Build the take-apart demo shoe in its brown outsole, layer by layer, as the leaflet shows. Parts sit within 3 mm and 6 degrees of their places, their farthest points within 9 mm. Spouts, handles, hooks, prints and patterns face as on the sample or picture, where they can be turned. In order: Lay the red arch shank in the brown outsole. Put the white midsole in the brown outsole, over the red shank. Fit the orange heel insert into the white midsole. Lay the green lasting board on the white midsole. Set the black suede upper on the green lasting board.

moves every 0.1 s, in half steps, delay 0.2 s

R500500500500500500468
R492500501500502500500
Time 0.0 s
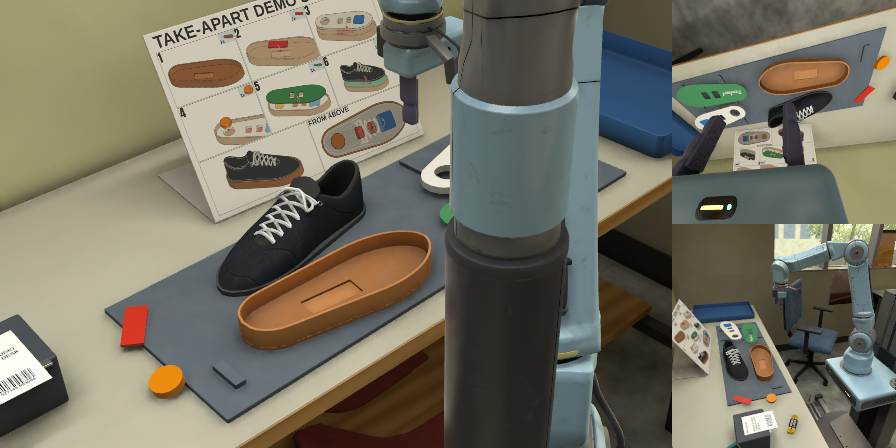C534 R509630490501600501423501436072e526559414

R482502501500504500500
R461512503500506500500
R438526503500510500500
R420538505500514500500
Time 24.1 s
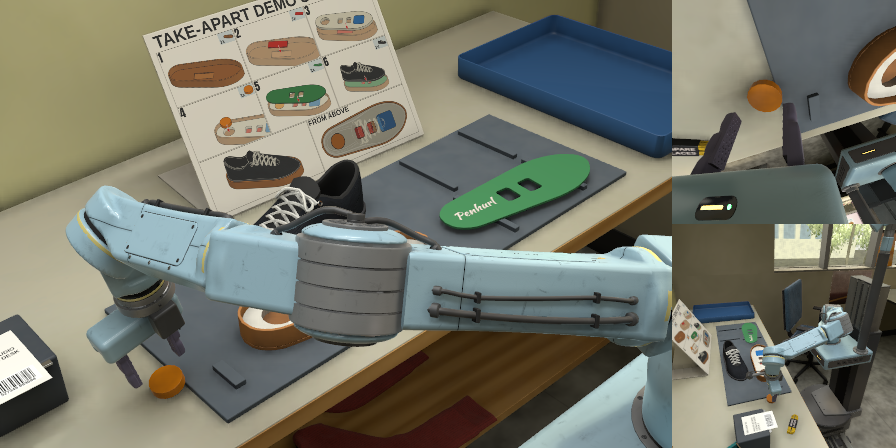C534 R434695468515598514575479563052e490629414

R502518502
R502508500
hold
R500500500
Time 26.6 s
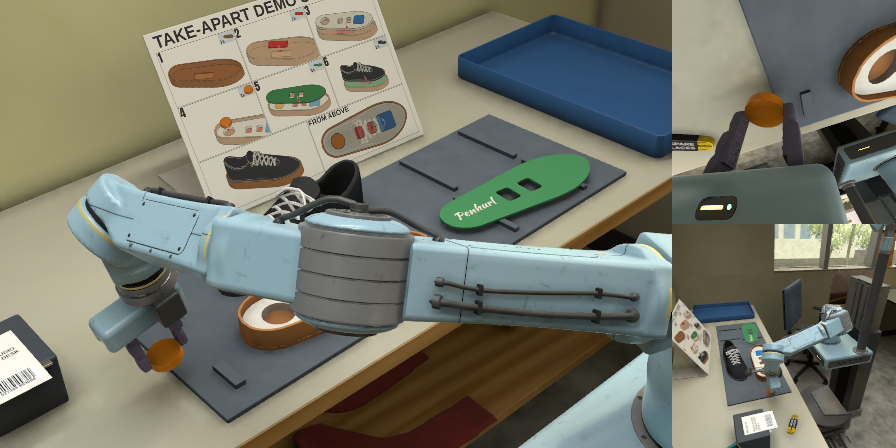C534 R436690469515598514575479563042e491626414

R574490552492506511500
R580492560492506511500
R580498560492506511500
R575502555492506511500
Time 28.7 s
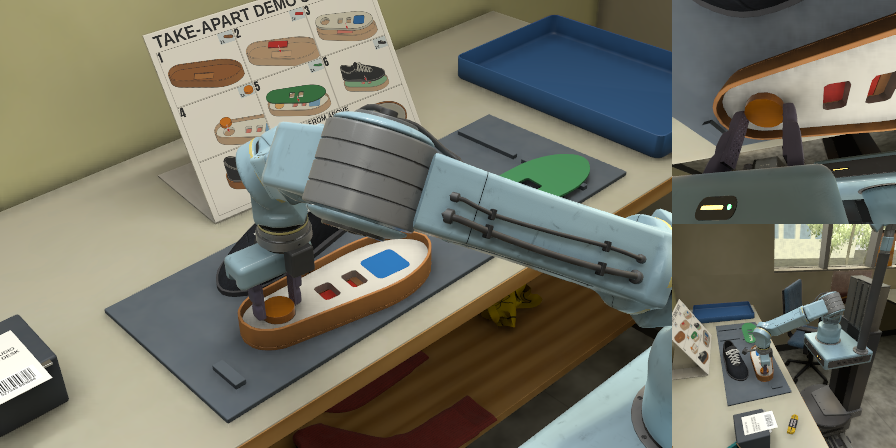C534 R468696494500600500582500557042e495610426

hold
hold
hold
hold
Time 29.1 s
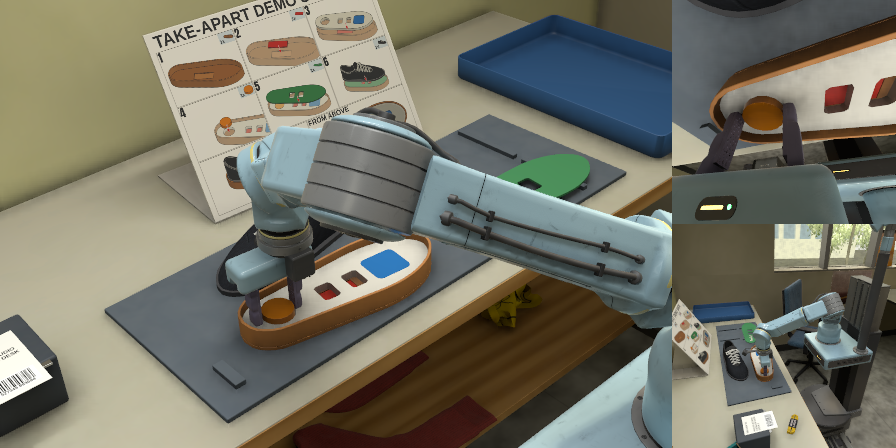C534 R468698494500600500582500557048e495611426

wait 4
R498500500
hold
hold
R500488500
R500476500
R500474500
R500480500500500500464
R493488495
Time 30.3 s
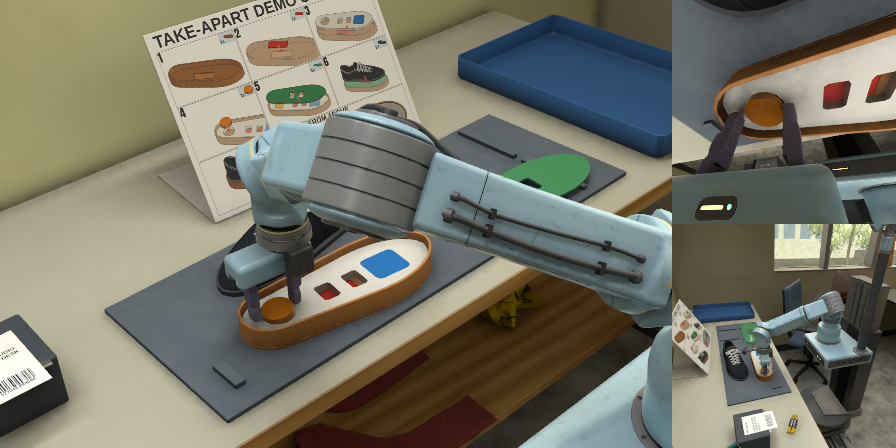C534 R468695494500600500582500557048e496609426

R488494490
R486500489
R487504492
R493512495
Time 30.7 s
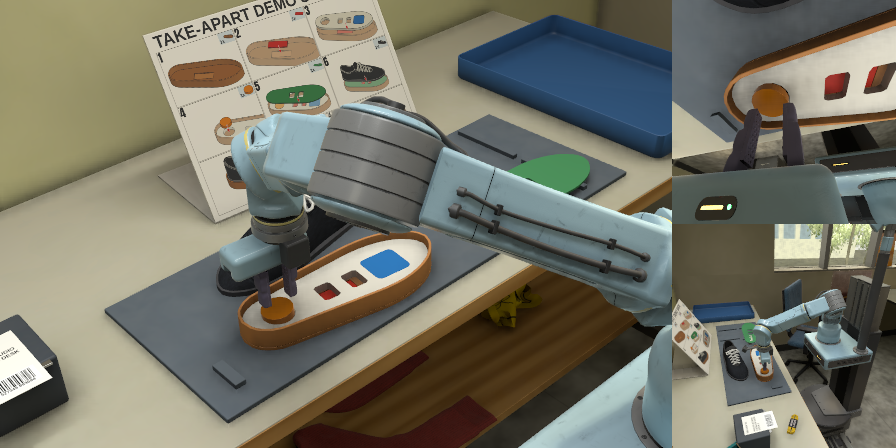C534 R467692492499600500582500557020e497608425

R498522500
R500528500
R500530500
R500528498
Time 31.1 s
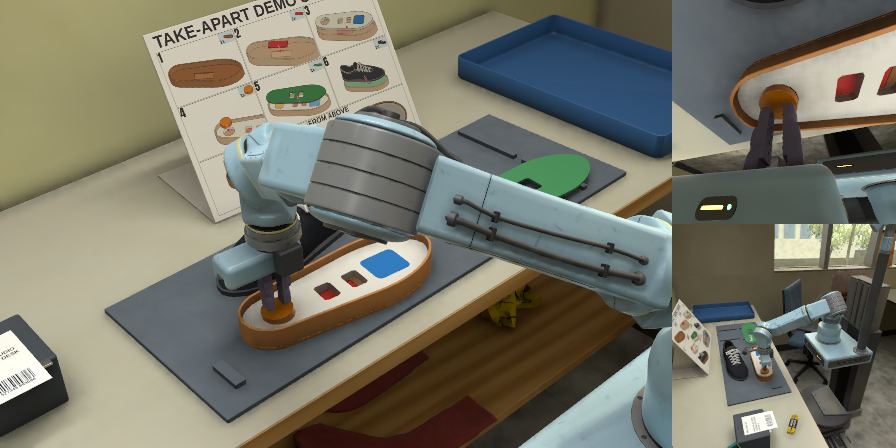C534 R465695491500600500582500557012e495611425

R500524500
R500522500
hold
hold
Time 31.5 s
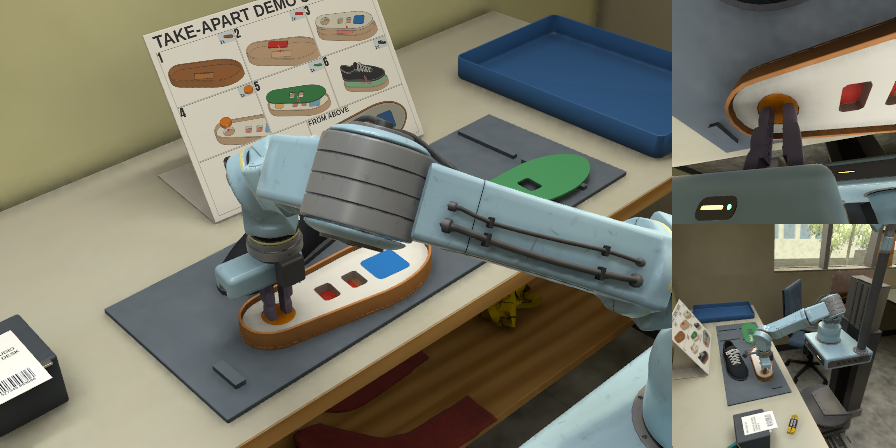C534 R465698491499600500582500557012e494612425

R500508498e497510495
R500494500
R504472503
R512450510500500500516
R537450531
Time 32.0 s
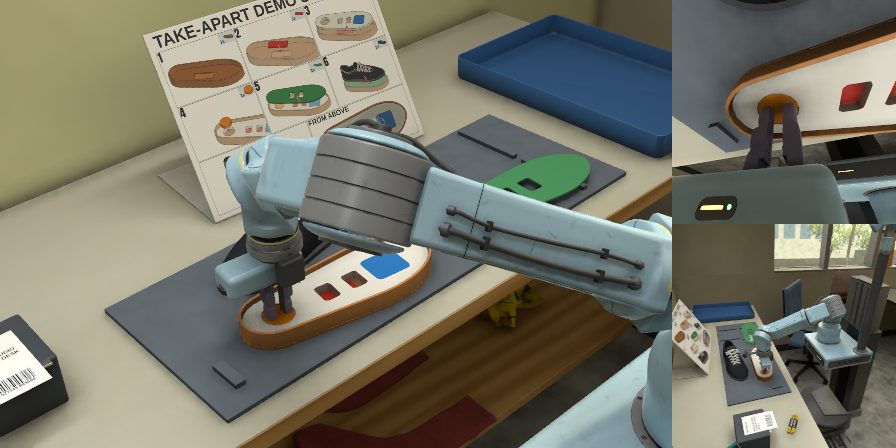C534 R465698491500600500582500557012e494613424

R562462550
R576474561
R583480568
R584488571
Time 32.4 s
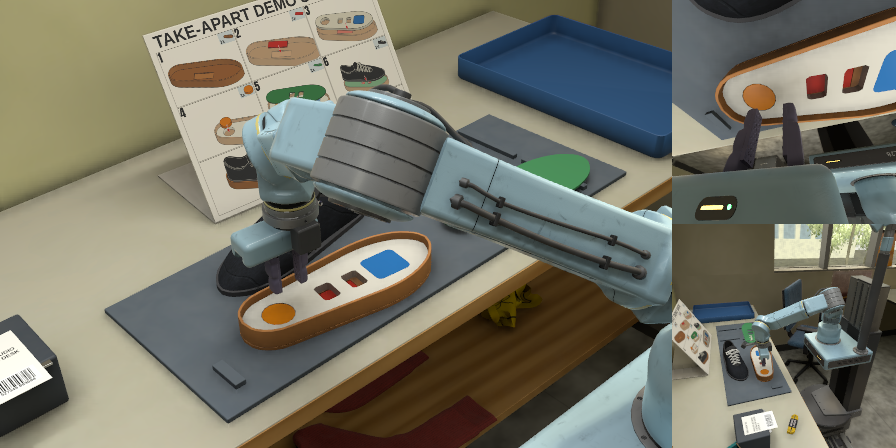C534 R472689498500600500582500557028e498605428

R586492571
R586494571
R586496571
R584498571
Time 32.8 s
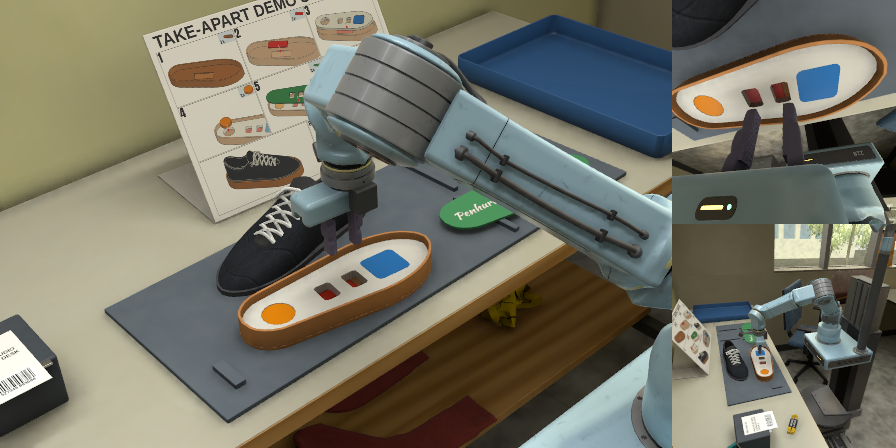C534 R491685513500600500582500557028e502599441

R585500569
R585502569
R587502569
R585504569
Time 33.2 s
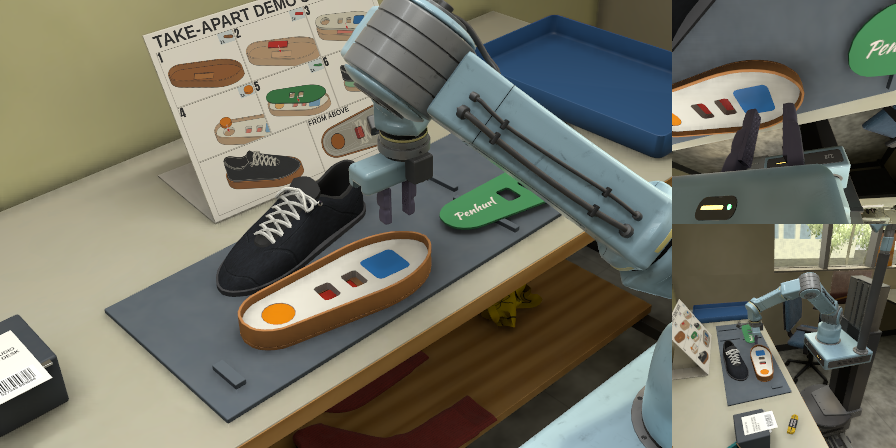C534 R509685528500600500582500557028e507596457

R586506571
R586508571
R585510569
R581512568
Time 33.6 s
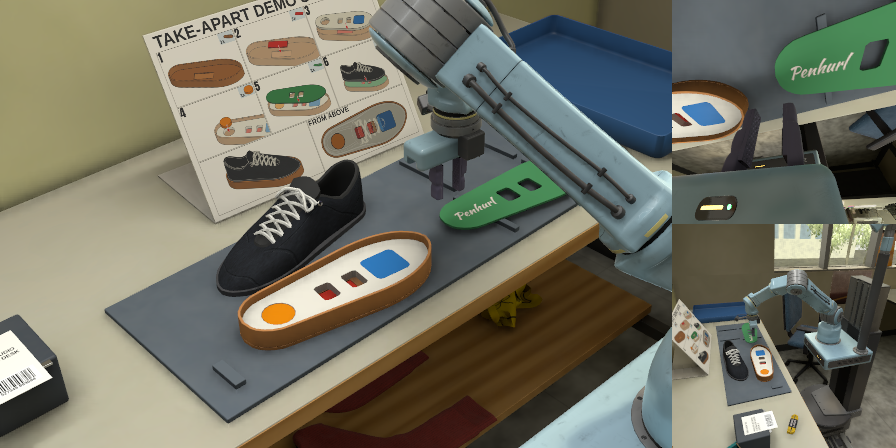C534 R528686544500600500582500557028e513596474

R576514563
R564516551
R552516540
R532514526
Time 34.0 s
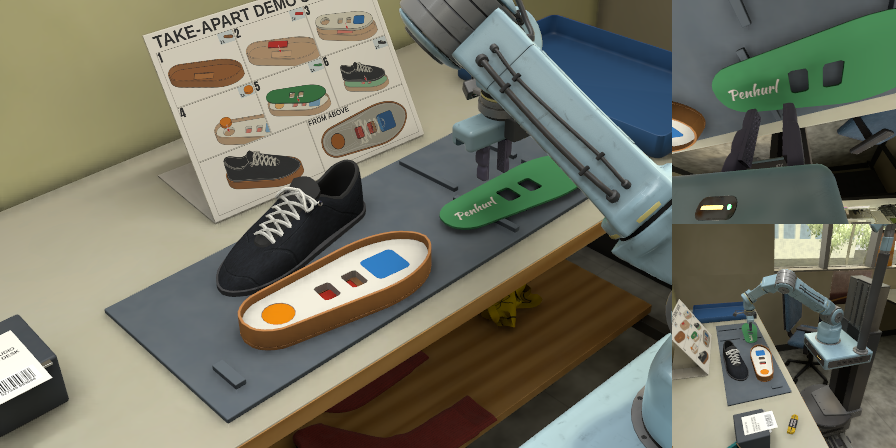C534 R548689560500600500582500557028e524601494

R516512513
R507508505
R502502502
hold
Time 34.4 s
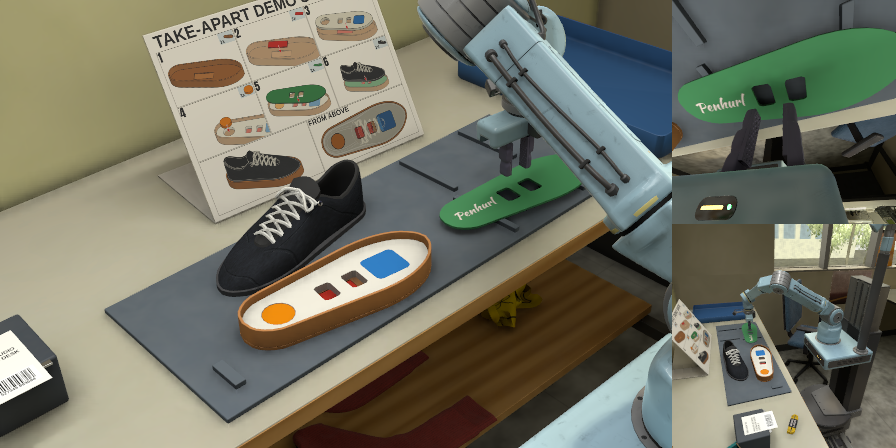C534 R554691565500600500582500557028e526603499

hold
R500510500
R502522498502498502500
R502534498
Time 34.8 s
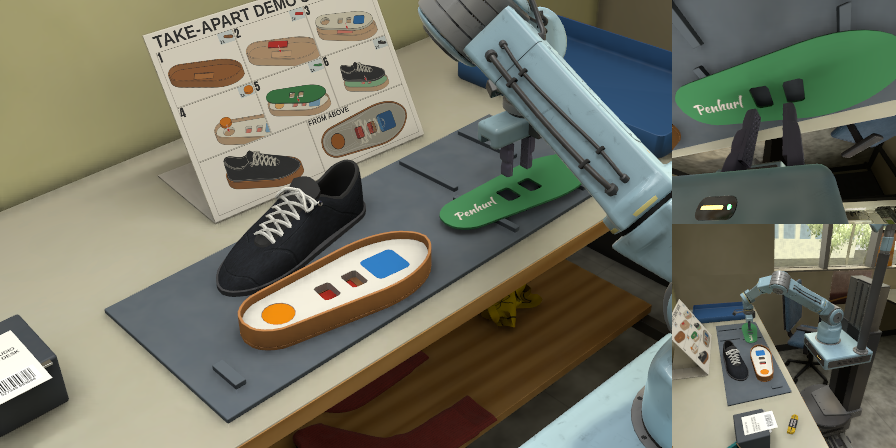C534 R554692565500600500582500557028e526603499

R504538499500500500500
R502532498
R500518498
R500508500
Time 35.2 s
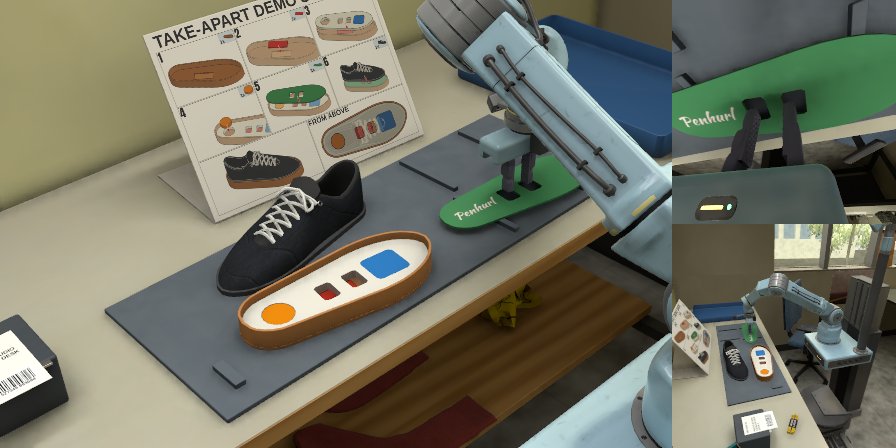C534 R554699565500600501582500557028e526606501

hold
hold
R500498500500500500472
R500500500
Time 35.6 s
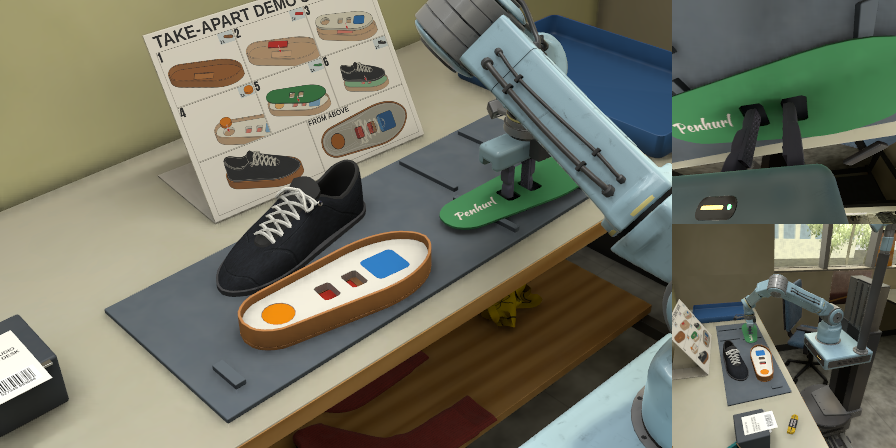C534 R554701565499600501582500557028e526607502

hold
hold
hold
hold
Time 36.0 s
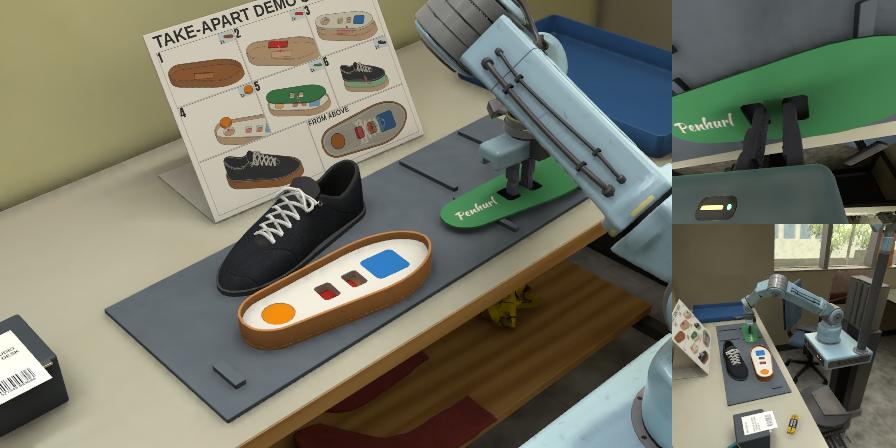C534 R554701565499600501582500557018e526607502

R500498500
R500486500
R500470500
R500452500
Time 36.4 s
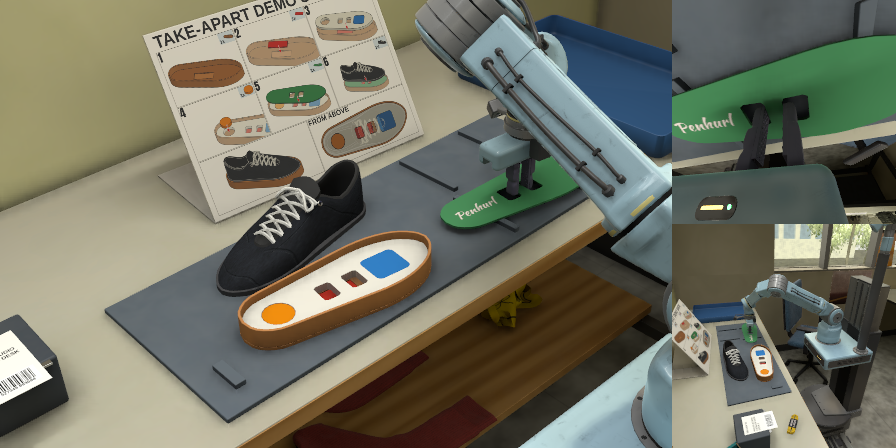C534 R554700565500600501582500557017e526607502

R500440500
R500450500
R500468500
R500486502
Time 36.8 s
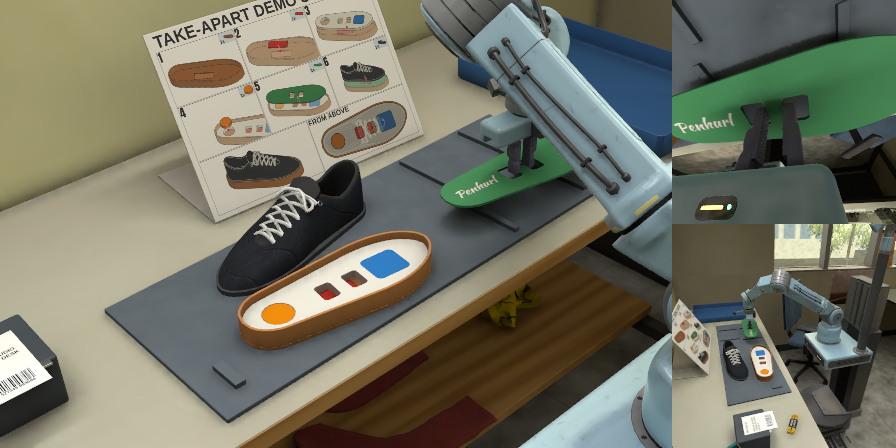C534 R555690565499600501582500557017e527602499

hold
hold
hold
R491496492
R481490482
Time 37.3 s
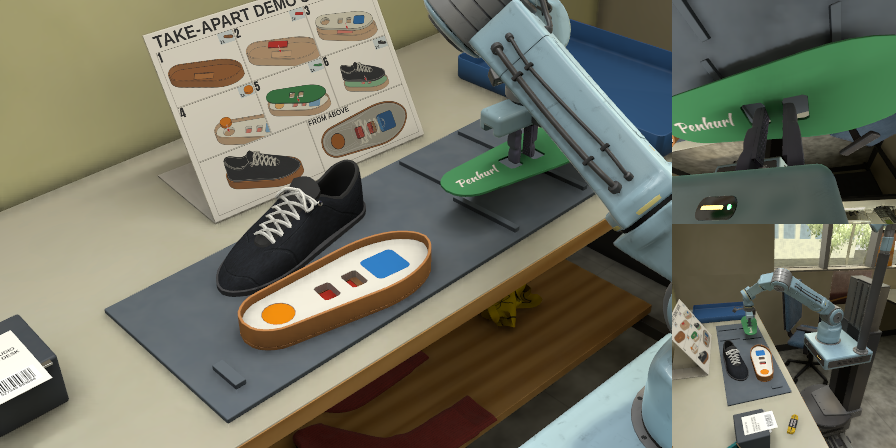C534 R555687565500600501582500557017e528600498

R462484466
R444486453
R428488440e456486431
R419490432
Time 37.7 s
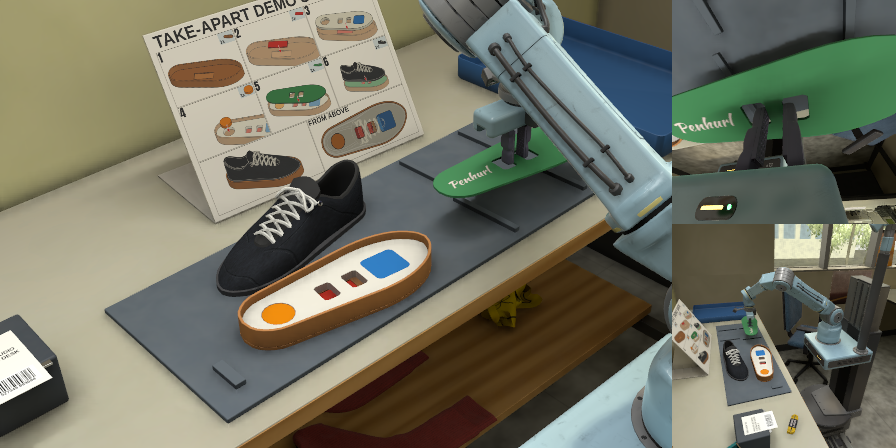C534 R550685561499600501582500557017e525597493

R416492427
R417496430
R419498430
R417498430
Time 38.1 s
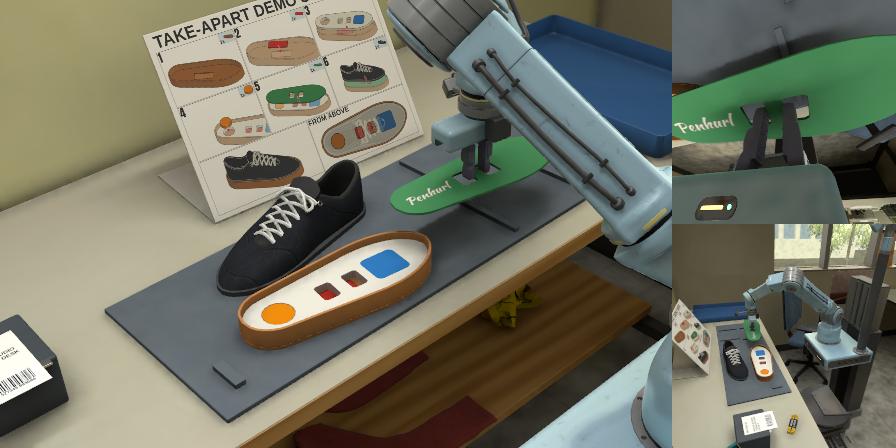C534 R533683546499600501582500557017e516594477

R416498427
R416500429
R416502429
R419504430
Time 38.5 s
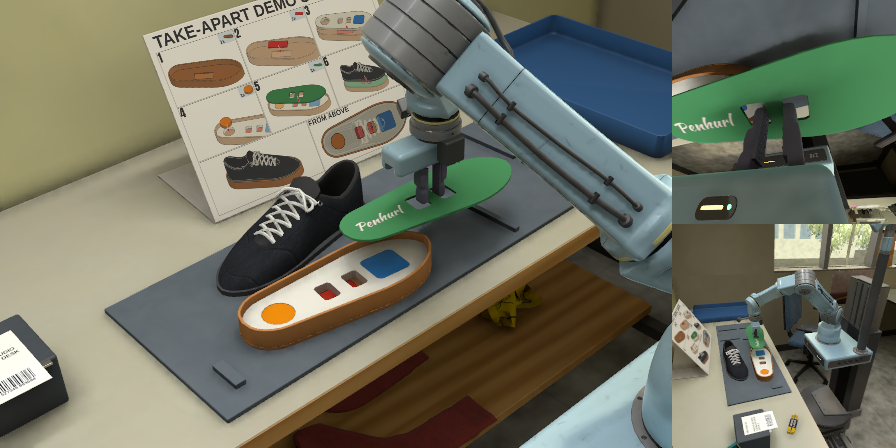C534 R516682531499600501582500557017e509593460

R421506432
R426508437
R437510447
R453510459502500500500
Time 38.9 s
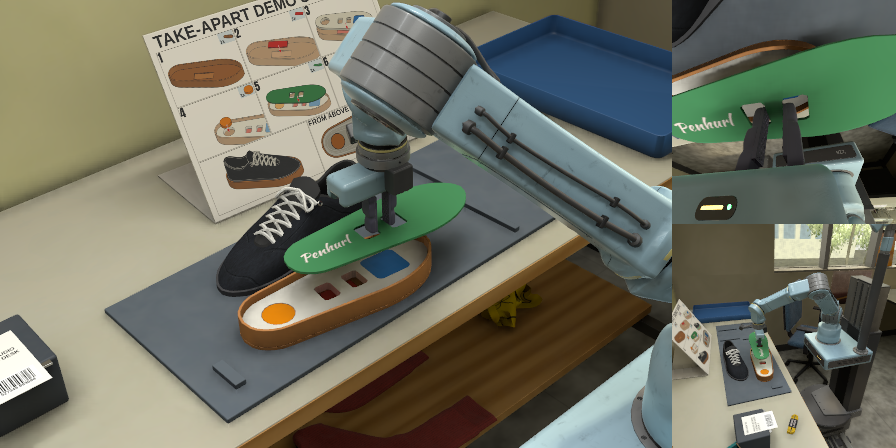C534 R498683516499600501582500557017e505595444

R470510474
R483510485
hold
R498502498
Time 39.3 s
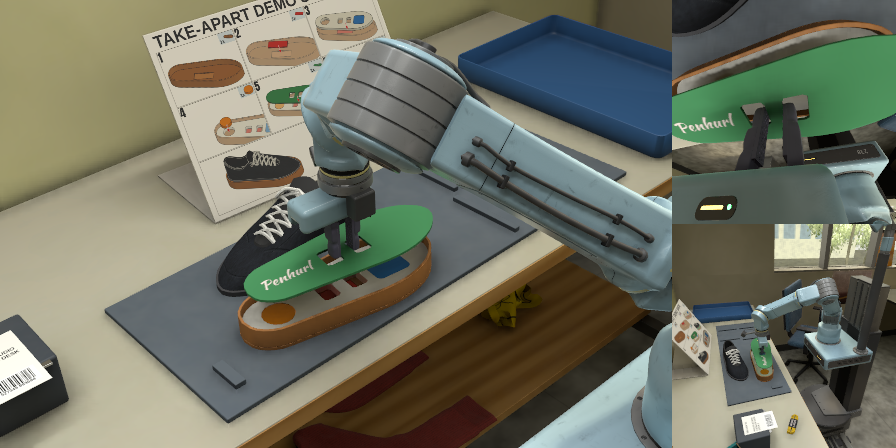C534 R487685506499600501582500557017e502599435

hold
hold
R500510502500500498500
R499522504501500496500
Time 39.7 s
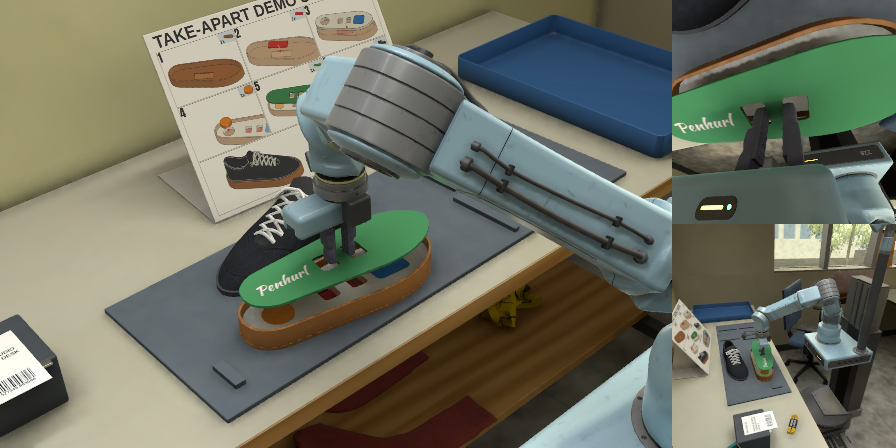C534 R486686505499600501582500557017e502599434

R499532504503500496500
R500532502503500496500
R500528500
R496522497
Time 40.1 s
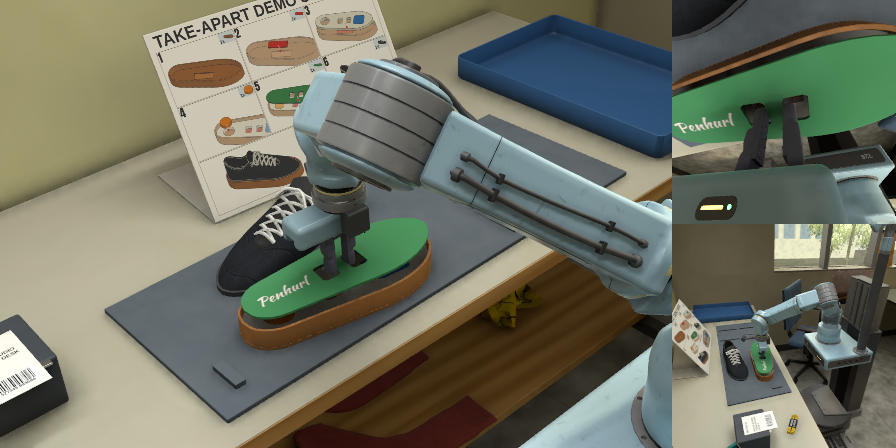C534 R486691506502600502582497557017e499602434

R498518498497500504500
R500516500495500507500
R502514502
R500512500500500502510
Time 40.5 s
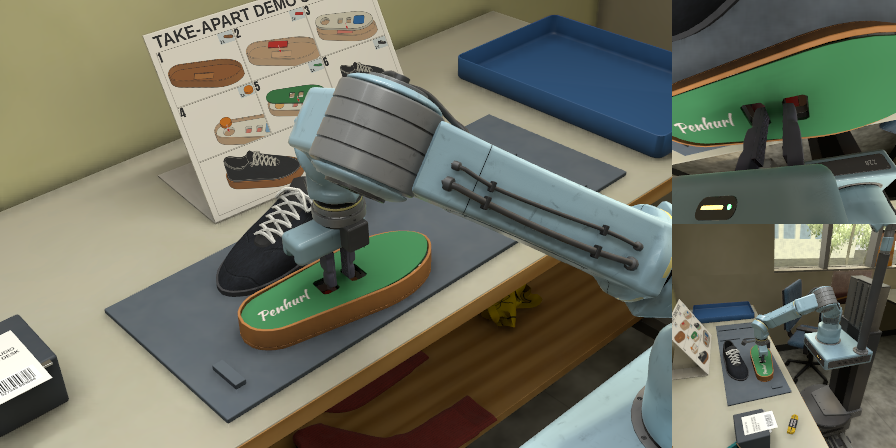C534 R486697506500600501582500557017e498606436

R500508498500500500506
R500504500
hold
hold
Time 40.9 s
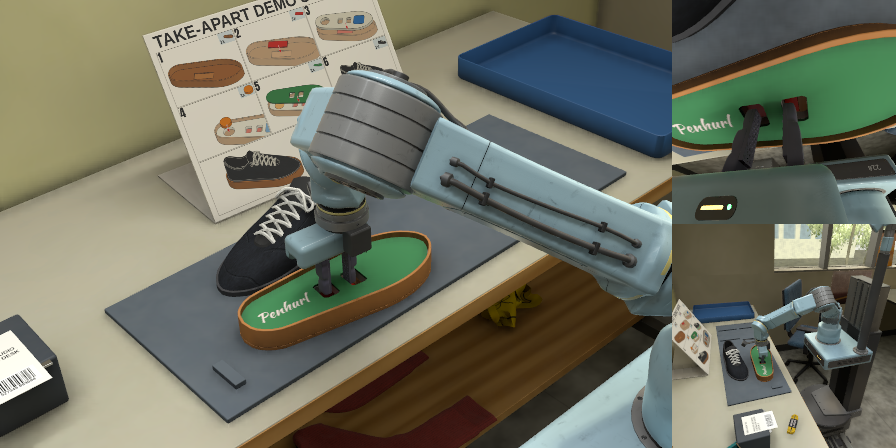C534 R486698506499600500582501557024e497606437

hold
R500490500
R503478505
R503460519500498500500
R501452537500496500500
R502452565502492498500
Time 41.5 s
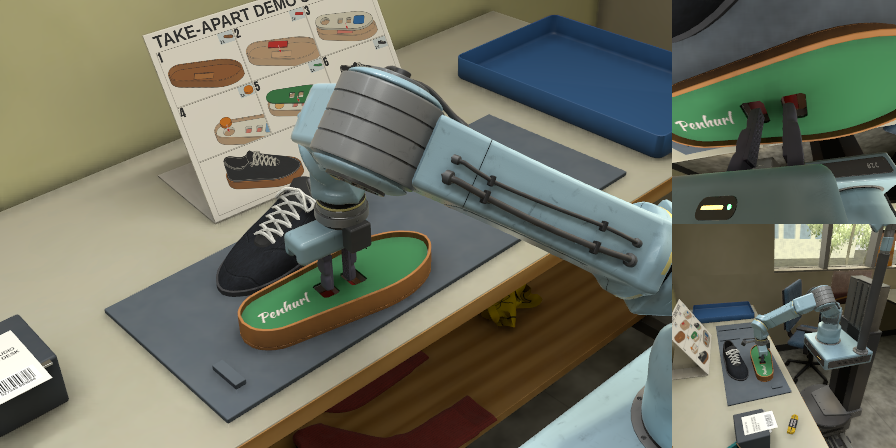C534 R486696506499600500582500557024e498605437

R506460589502488498500
R505470603502488498500
R505476603502488498500
R505480605503486496500
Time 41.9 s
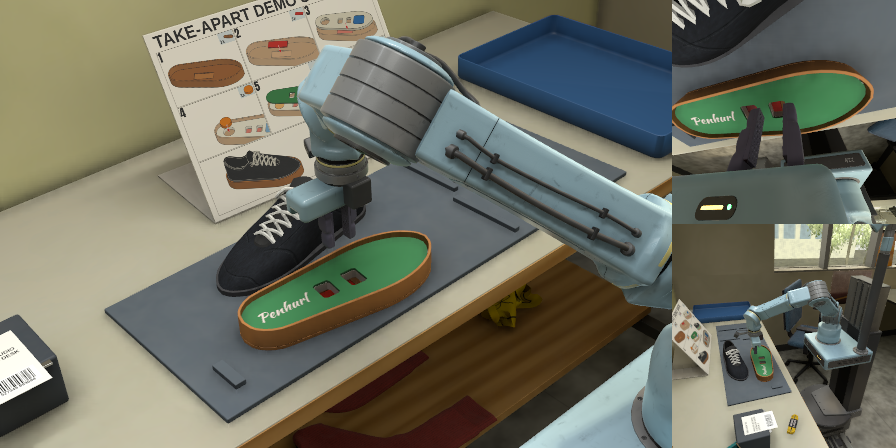C534 R487686519500600501578499562024e501602447

R507482605501486496500
R505486603500488498500
R504490596502490498500
R505494582502490498500
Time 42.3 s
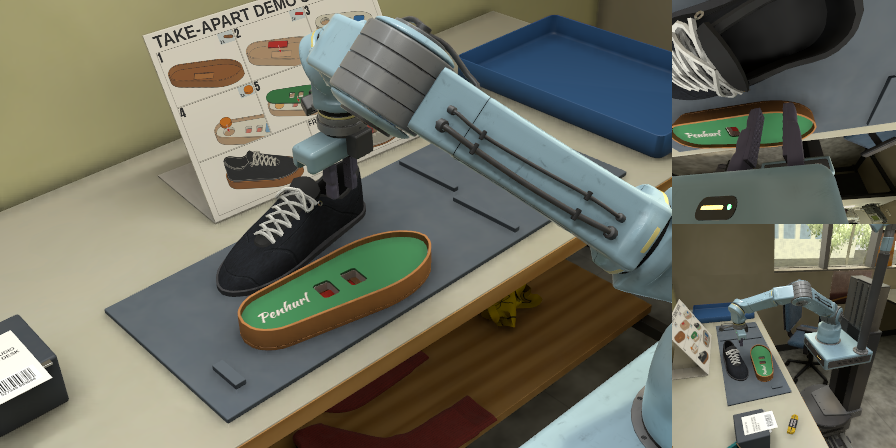C534 R488681542503600503572496569024e503605466

R505500562502492500500
R502504541502494500500
R500506522
R498504510
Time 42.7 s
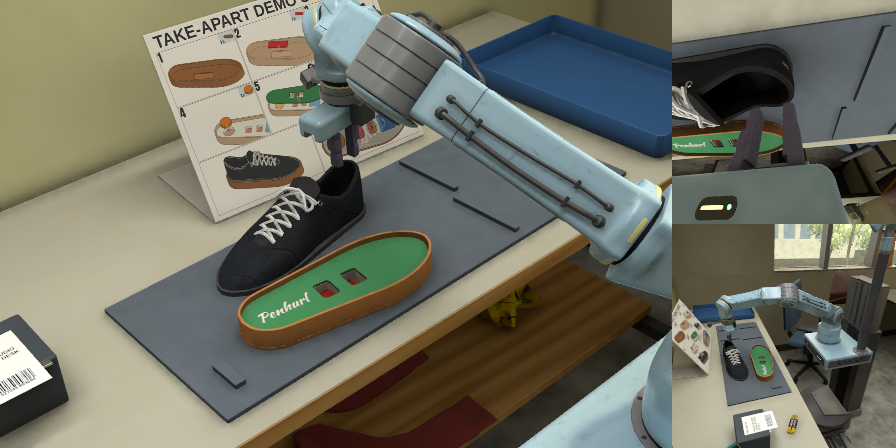C534 R489679560504600504567495574024e506611481

hold
hold
hold
R504512501
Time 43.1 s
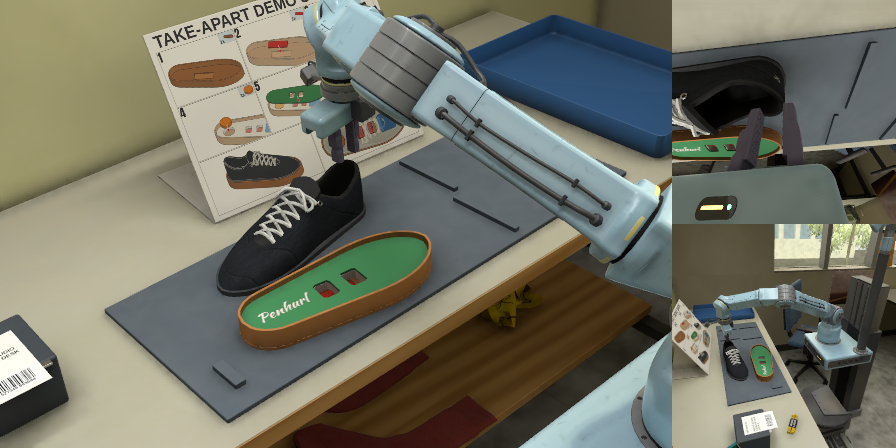C534 R489680563504600505566494575024e507613484

R506526501
R506540501
R504544501
R504538503
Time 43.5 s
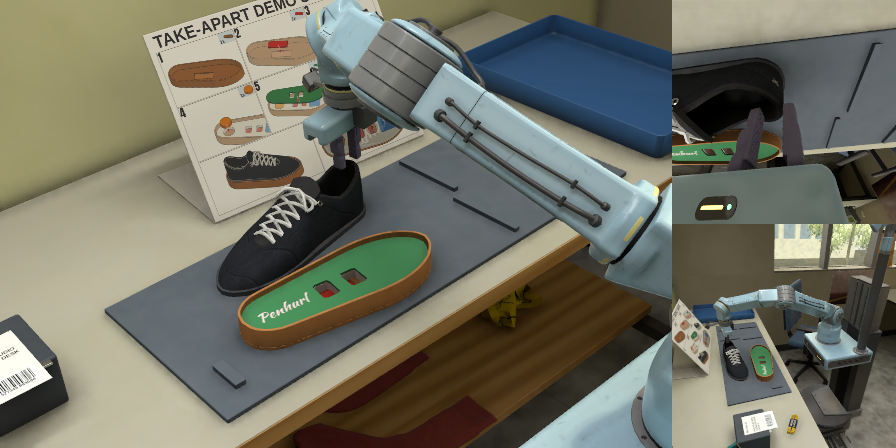C534 R490684564503600505566494575024e507614485

R502524502
R500512500
hold
hold
